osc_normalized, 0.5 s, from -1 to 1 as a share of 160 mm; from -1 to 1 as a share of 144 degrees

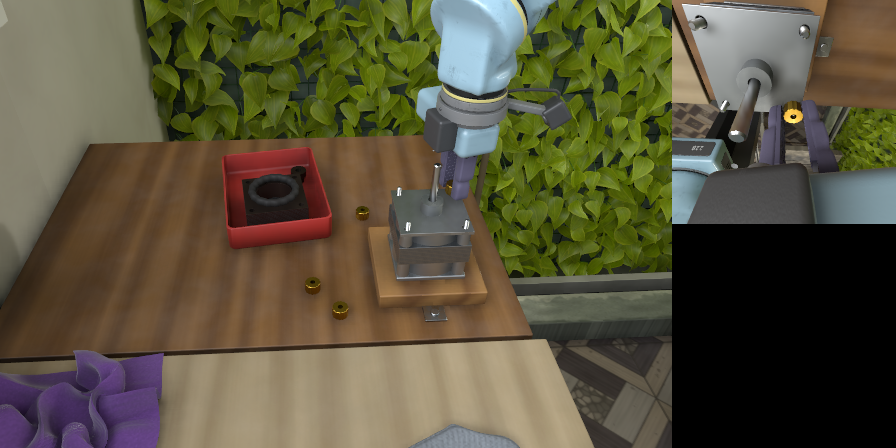R 450 -283 105, 0 0 -100, 28 -96 0, 16. Camera 618 214 463, -5 -77 -63, -100 6 1

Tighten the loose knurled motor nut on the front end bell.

[0.050, -0.017, -0.001, 0.000, -0.002, -0.440, 1.00]
